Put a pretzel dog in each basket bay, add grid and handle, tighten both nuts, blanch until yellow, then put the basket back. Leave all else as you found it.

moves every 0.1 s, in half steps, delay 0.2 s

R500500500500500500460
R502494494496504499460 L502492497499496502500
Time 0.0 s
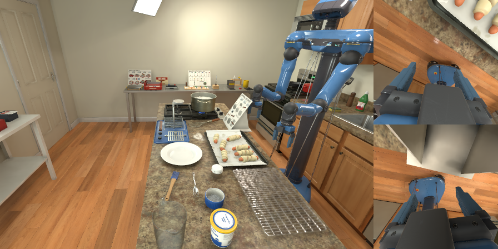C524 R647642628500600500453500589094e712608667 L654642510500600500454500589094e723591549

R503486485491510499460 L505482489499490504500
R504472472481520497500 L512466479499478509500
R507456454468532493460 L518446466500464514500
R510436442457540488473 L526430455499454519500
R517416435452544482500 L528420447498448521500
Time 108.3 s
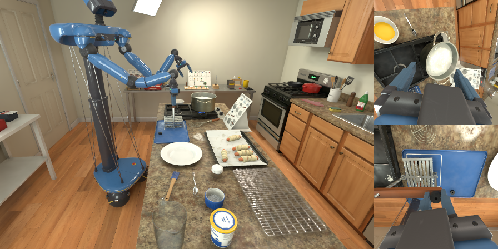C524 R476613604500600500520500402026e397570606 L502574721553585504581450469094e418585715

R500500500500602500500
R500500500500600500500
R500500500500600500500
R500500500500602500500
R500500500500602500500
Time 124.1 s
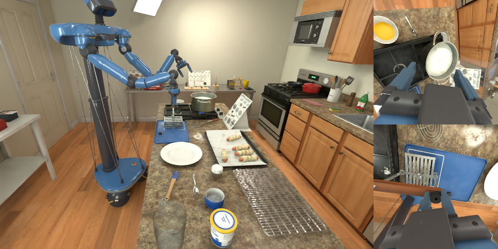C524 R475613604500600500534500406026e397571606 L502574721553585504581450469094e419585715

R499498502500606500500
R499498502500606500500
R499500502500608500500
R499500502500608500500
R499500502501606498500
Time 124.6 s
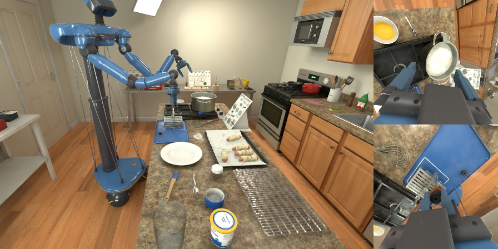C524 R475613604500600499437500422026e397571606 L502574721553585504581450469094e418585715

R501500503501606498500
R501498503502606501500
R499498502500602500500
R499498502500576500500
R499498502500550500500
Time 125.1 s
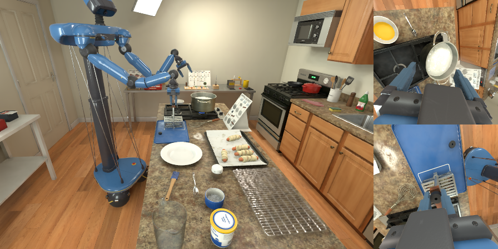C524 R475613604500600500401500513026e397570606 L502574721553585504581450469094e418585715

R499498502500538500500
R499498502500536500500
R500498500500534500500
R500498500500538500500
R499498502500566500500
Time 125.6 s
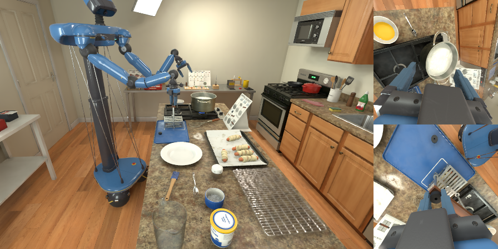C524 R475613604500600500417500556026e397570606 L502574721553585504581450469094e418585715

R499498502500588500500
R500498500500580500500
R500498500500560500510
R500498500500532500509
R500498500500510500500
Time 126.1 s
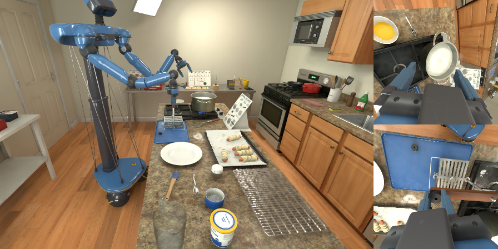C524 R475613604500600500467500594026e397570606 L502574721553585504581450469094e418585715

hold
hold
R499500502500494500500
R500500500500490500500
R500500500500488500500
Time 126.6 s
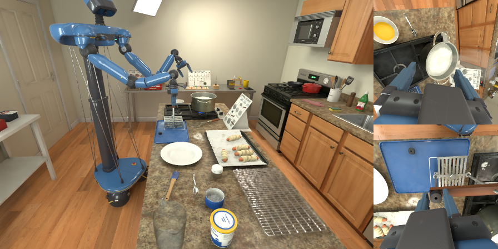C524 R475613604500600500476500597035e397570606 L502574721553585504581450469094e418585715

R498500499500488500500
R497500501500488500500
R500500500500482500500
R500500500500448500500
R500498500500412500500
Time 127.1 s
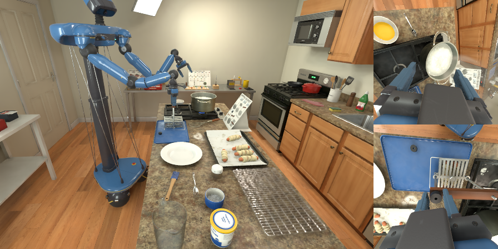C524 R475613604500600500464500593035e397570606 L502574721553585504581450469094e418585715

R498500499500396500500
R500500500501392498500
R499500502500392500500
R497498501500394500500
R498498499500394500500
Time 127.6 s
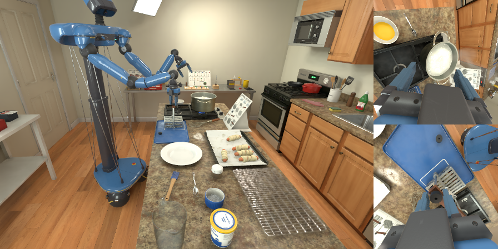C524 R476613604500600500405500532035e397570606 L502574721553585504581450469094e418585715

R500500500500392500500
R500500500500392500500
R500498500500394500500
R500498500500394500500
R500500500500394500500
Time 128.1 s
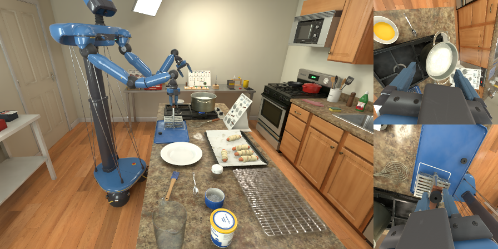C524 R475613604500600500424500436035e397570606 L502574721553585504581450469094e418585715

R498500499500394500500
R498498499500392500500
R499500502500392500500
R499500502500394500500
R500500500500394500500
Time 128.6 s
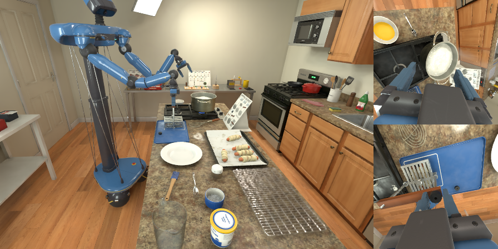C524 R475613604500600500516500401035e397570606 L502574721553585504581450469094e418585715

R500498500500392500500
R500498500500394500500
R498500499500394500500
R498500499500394500500
R500498500501394498500
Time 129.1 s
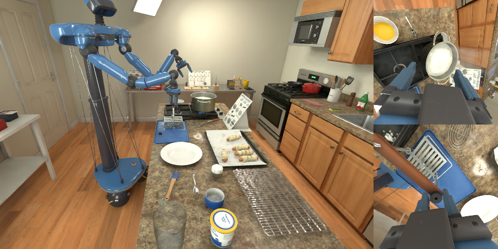C524 R476613604500600500593500463035e397570606 L502574721553585504581450469094e418585715

R500498500501394498500
R498500499498392499500
R500500500498392499500
R499500502500396500500
R499498502500412500500
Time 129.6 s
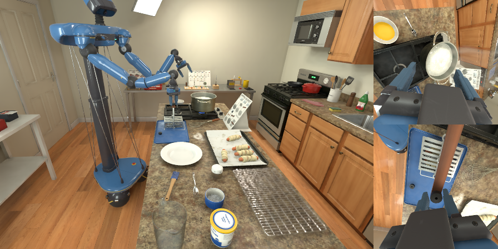C524 R475613604500600500580500560035e397571606 L502574721553585504581450469094e418585715

R500498500500434500500
R500500500500462500500
hold
hold
R498498499500500500480
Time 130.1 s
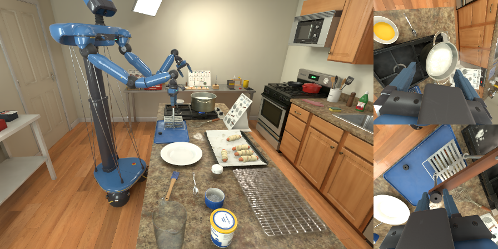C524 R476613604500600500530500596035e397570606 L502574721553585504581450469094e418585715

hold
hold
hold
R500500500
hold
hold
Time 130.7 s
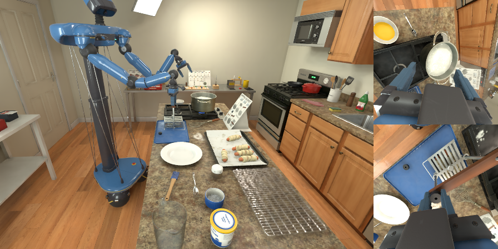C524 R475613604500600500529500596025e397570606 L502574721553585504581450469094e418585715

hold
R500500500500524500500
R500500500500550500500
R500500500500574500500
R500500500500596500500
R500500500500606500500
R500500500500600500500
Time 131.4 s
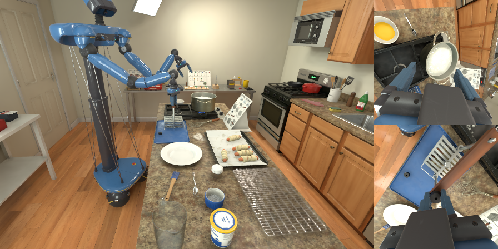C524 R475613604500600500561500580025e397570606 L502574721553585504581450469094e418585715

R500500500500576500500
R500500500500550500500
R498500499500538500500
R498500499500534500500
R500500500500534500500
